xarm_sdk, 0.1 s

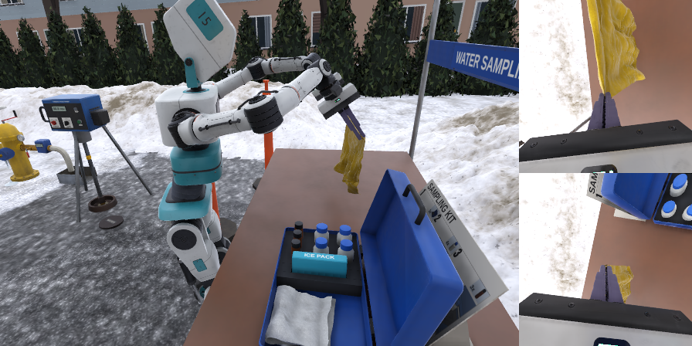R 631 -236 337, 56 -10 -82, -81 14 -57, 2. L 679 53 337, 56 -10 -82, -81 14 -57, 2. Base. Camera 219 -1205 667, 6 91 -42, 100 -8 -5
right.set_servo_cartesian([630.6, -236.5, 337.1, -145.5, -0.1, -99.6])
right.set_gripper_position(16)
left.set_servo_cartesian([678.7, 53.2, 337.4, -145.5, 0.0, -99.8])
left.set_gripper_position(16)
base.move(0.0, 0.0, 0.0)

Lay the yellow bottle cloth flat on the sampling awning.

right.set_servo_cartesian([647.6, -240.6, 325.6, -141.5, 0.1, -99.6])
right.set_gripper_position(18)
left.set_servo_cartesian([696.9, 51.0, 325.9, -141.5, 0.2, -99.8])
left.set_gripper_position(22)
